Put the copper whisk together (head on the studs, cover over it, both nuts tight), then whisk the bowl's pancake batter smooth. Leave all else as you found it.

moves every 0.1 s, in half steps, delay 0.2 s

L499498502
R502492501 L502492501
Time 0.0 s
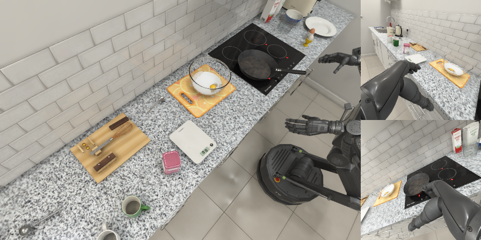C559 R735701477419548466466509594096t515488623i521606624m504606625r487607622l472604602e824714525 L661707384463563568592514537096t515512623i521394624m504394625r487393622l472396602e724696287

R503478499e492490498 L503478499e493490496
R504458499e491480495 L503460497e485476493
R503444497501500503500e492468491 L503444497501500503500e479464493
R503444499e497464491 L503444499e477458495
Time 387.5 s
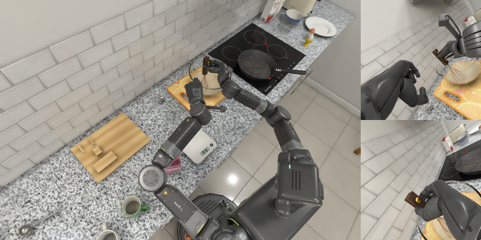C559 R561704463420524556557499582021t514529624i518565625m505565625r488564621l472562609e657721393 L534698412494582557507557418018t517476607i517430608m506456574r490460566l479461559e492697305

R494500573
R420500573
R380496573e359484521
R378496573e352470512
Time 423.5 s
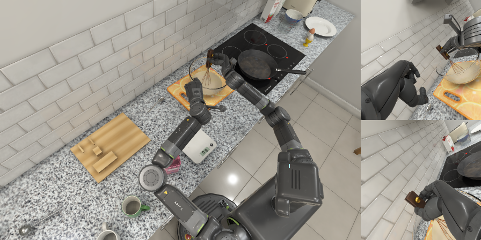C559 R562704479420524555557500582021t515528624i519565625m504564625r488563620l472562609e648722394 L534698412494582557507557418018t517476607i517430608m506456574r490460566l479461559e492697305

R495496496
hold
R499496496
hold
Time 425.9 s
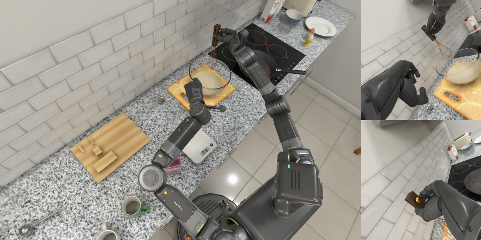C559 R562665480420524555557500582021t514528624i519565625m504565625r487564620l472562609e638701397 L534698412494582557507557418018t517476607i517430608m506456574r490460566l479461559e492697305

hold
hold
hold
R503496497
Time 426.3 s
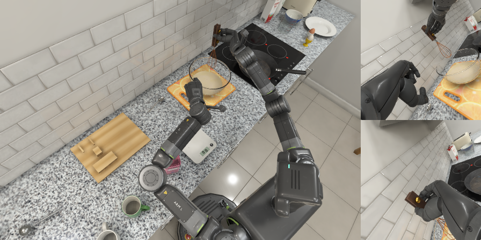C559 R562665479420524555557500582021t514528624i519565625m504565625r487564620l472562609e638701397 L534698412494582557507557418018t517476607i517430608m506456574r490460566l479461559e492697305

hold
hold
R500496494
hold
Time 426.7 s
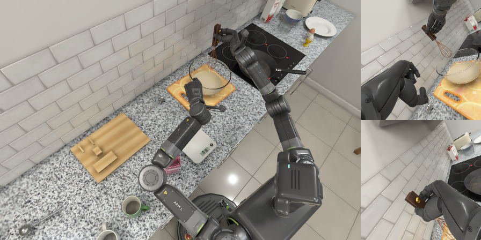C559 R562665480420524555557500582021t514528624i519565625m504565625r487564620l472562609e639701397 L534698412494582557507557418018t517476607i517430608m506456574r490460566l479461559e492697305

hold
hold
hold
B500501500
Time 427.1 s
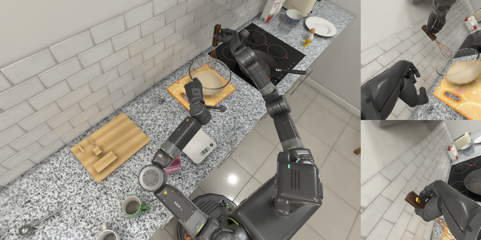C559 R562665479420524555557500582021t514528624i519565625m504565625r487564620l472562609e639701397 L534698412494582557507557418018t517476607i517430608m506456574r490460566l479461559e492697305

B500503501
B500505502
B500506503
B499507503
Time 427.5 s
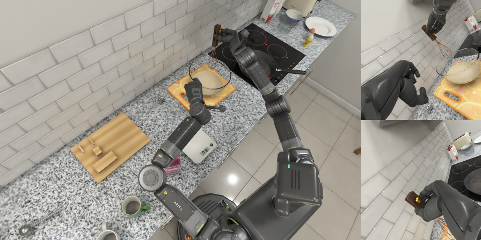C559 R562666479420524555557500582021t514528624i519565625m504565625r487564620l472562609e638701396 L533698412494582557507557418018t517476607i517430608m506456574r490460566l479461559e491697304

B499508503
B499509504
B500510504
B500511504
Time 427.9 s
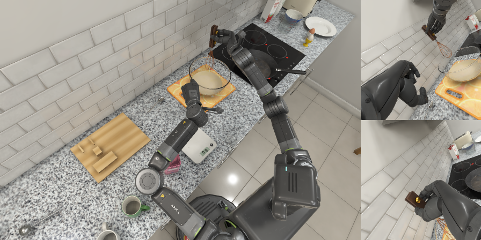C559 R557665476420524554556500583021t514528624i519565625m504565625r487564620l472562609e634701394 L529698409494582557508557418018t517476607i517430608m506456574r490460566l479461559e488697300

B499511504
B499510505
B499510504
B500509503
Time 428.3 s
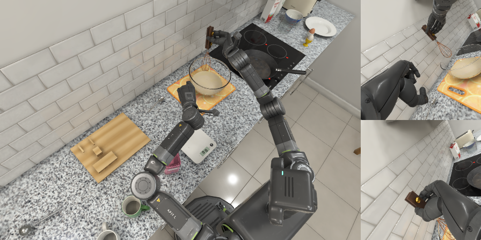C559 R551666473419524553555500584021t514528624i519565625m504565625r487564620l472562609e629701392 L524698405493582557509557418018t517476607i517430608m506456574r490460566l479461559e484697296

B500508503
B500507503
B499506503
B499504502
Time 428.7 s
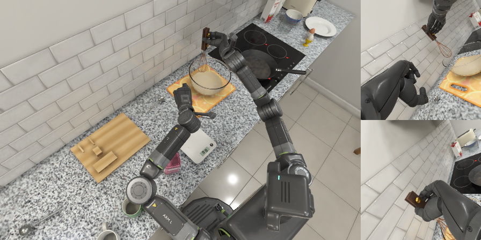C559 R546665470418524552554500584021t514528624i519565625m504565625r487564620l472562609e625701390 L520698402492582557510557418018t517476607i517430608m506456574r490460566l479461559e481697293

hold
hold
B500501500
B500503501
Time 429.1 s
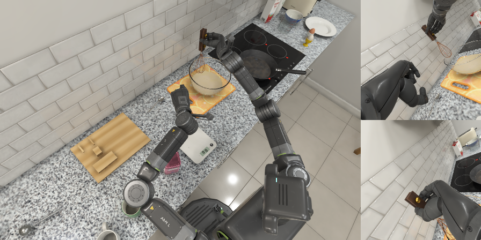C559 R544665469418524552554500584021t514528624i519565625m504565625r487564620l472562609e624701389 L518698401492582557511557419018t517476607i517430608m506456574r490460566l479461559e481697292

B500505502
B500506503
B500508503
B500509503
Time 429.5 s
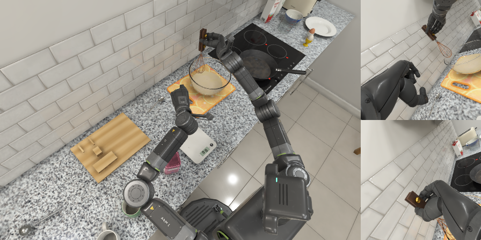C559 R543666468418524552553500585021t514528624i519565625m504565625r487564620l472562609e622701388 L517698400492582556511557419018t517476607i517430608m506456574r490460566l479461559e479697290

B499510504
B499510504
B499510504
B500510504
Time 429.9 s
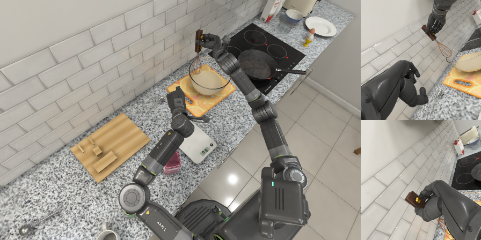C559 R537666465417524551552500585021t514528624i519565625m504565625r487564620l472562609e618701386 L512698397491582556512557419018t517476607i517430608m506456574r490460566l479461559e476697286

B500510505
Rt505536484i501478491r500497499 B499510504
B499509504
B499508503
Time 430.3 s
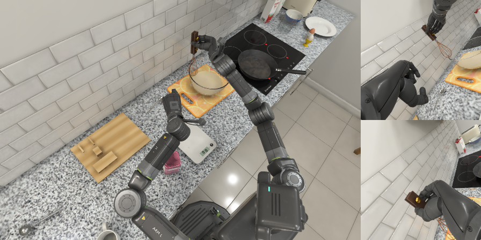C559 R532665462417524550551500586021t514528624i519565625m504565625r487564620l472562609e613701384 L508698393491582556513557419018t517476607i517430608m506456574r490460566l479461559e472697282

B500507503
B500505502
B500503501
hold
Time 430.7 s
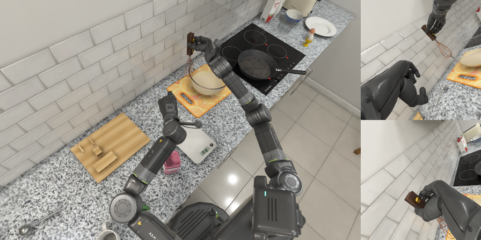C559 R528665458416524549551500586021t514528624i521565625m504565625r487564620l472562609e610701382 L504698390490582556513557419018t517476607i517430608m506456574r490460566l479461559e470697279

B500501500
B500502501
B500504502
B500505502
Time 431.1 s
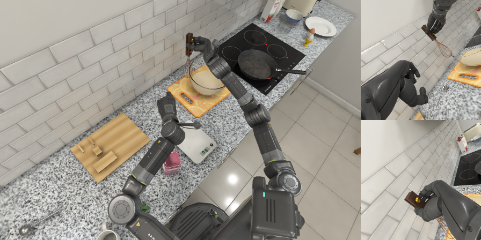C559 R527666458416524549550500586021t514528624i521565625m504565625r487564620l472562609e609701382 L504698389490582556514557419018t517476607i517430608m506456574r490460566l479461559e470697279

B499506502
B499508503
B499509504
B500510504
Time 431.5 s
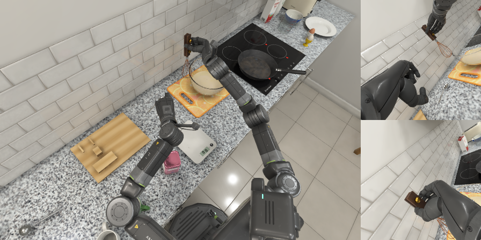C559 R524666456416524548550500587021t514528624i521565625m504565625r487564620l472562609e606701380 L501698387490582556514557419018t517476607i517430608m506456574r490460566l479461559e468697276

B500510504
B500511504
B499510504
B499510504
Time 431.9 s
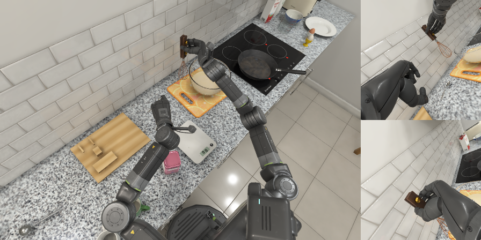C559 R518665453415524547549500587021t514528624i521565625m504565625r487564620l472562609e602701377 L496698383489582556515557419018t517476607i517430608m506456574r490460566l479461559e464697272

B499509504
B500509504
B500508503
B500507503
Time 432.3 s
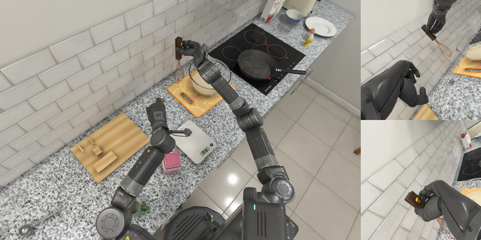C559 R513665449415524546548500588021t514528624i521565625m504565625r487564620l472562609e598701375 L492698379488582556516557419018t517476607i517430608m506456574r490460566l479461559e461697268

B499505502
B499503501
hold
B500501501
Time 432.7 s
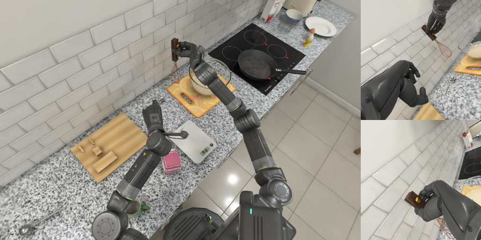C559 R509666447414524546547500588021t514528624i521565625m504565625r487564620l472562609e595701373 L489698377488582556517557420018t517476607i517430608m506456574r490460566l479461559e460697265

B500502501
B500503502
B500505502
B500507503
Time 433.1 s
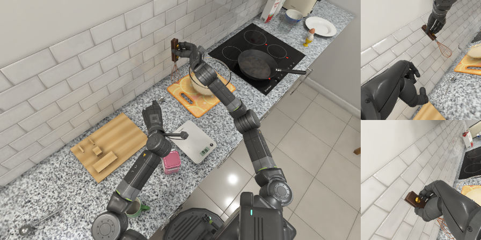C559 R509666447414524546547500588021t514528624i521565625m504565625r487564620l472562609e594701373 L489698377488582556517557420018t517476607i517430608m506456574r490460566l479461559e459697264

B500508503
B499509503
B499510504
B499510504
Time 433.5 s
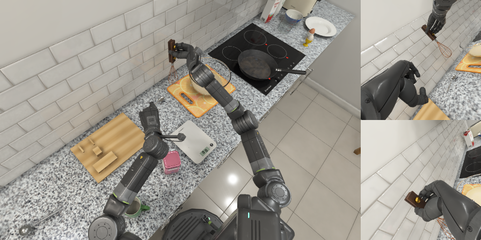C559 R505665443414524545546500589021t514528624i521565625m504565625r487564620l472562609e591701371 L485698373487582556518557420018t517476607i517430608m506456574r490460566l479461559e456697261

B500510504
B500510504
B499511504
B499510504
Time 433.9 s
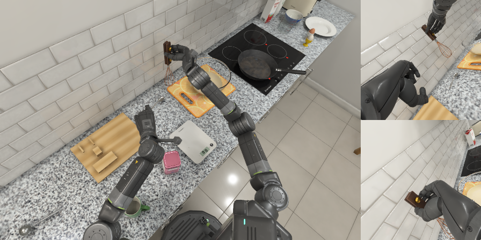C559 R500665440413524544545500589021t514528624i521565625m504565625r487564620l472562609e587701368 L481698369487582555518557420018t517476607i517430608m506456574r490460566l479461559e453697257

B499509504
B500507503
B500506503
B500505502
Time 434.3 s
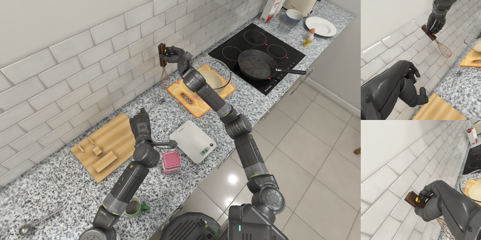C559 R495665436413524543544500590021t514528624i521565625m504565625r487564621l472562609e583701365 L477698365486582555519557420018t517476607i517430608m506456574r490460566l479461559e451697253

hold
B500502500
hold
B500502501
